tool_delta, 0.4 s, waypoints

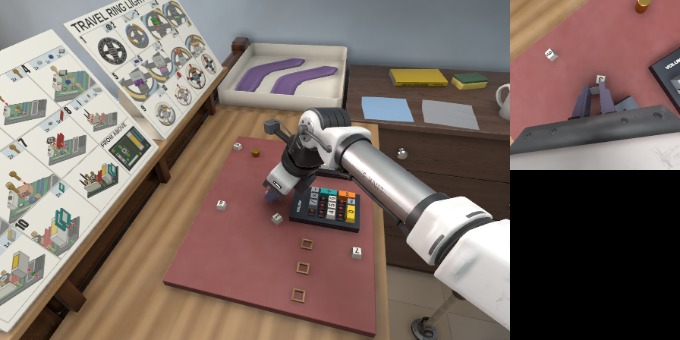R 15 468 445, -35 90 26, 60 1 80, 17. Camera 1387, -4 67 74, 100 6 0

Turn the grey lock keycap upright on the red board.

R515473506500416500483
